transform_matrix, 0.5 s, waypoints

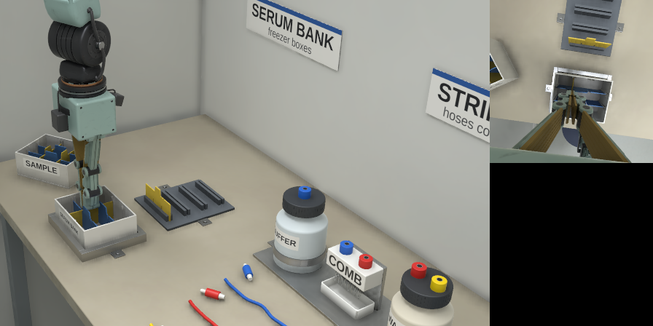R 529 221 889, 0 0 -100, 1 -100 0, 1. Camera 14 -1009 1667, 52 71 -46, 82 -57 4
matrix: 1.000 0.009 0.000 0.529 0.009 -1.000 0.003 0.221 0.000 -0.003 -1.000 0.889; gripper: 0.001

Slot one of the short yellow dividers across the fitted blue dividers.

matrix: 1.000 0.010 0.001 0.529 0.010 -1.000 0.002 0.221 0.001 -0.002 -1.000 0.889; gripper: 0.018
